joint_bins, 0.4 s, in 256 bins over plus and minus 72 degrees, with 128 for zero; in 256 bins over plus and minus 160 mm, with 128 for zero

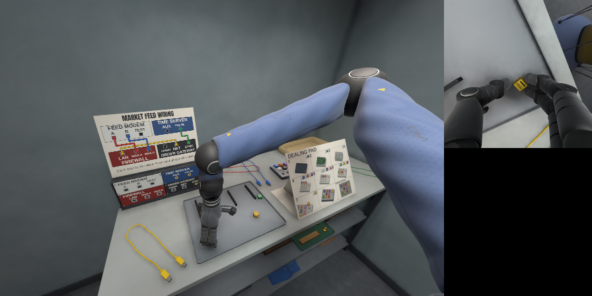R joints 111 10 -107 127 -67 8 30, 500 89 27, 0 1 -100, -100 8 0, 26, tips 0 -25 177, 15 23 178, -15 23 178. Torso joints 550. Base. Camera 147 8 595, 88 11 -46, 12 -99 0

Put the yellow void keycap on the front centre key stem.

128 128 128 128 128 128 128 36 128 132 128 128 125 128 128 125 128 128 128 128 128
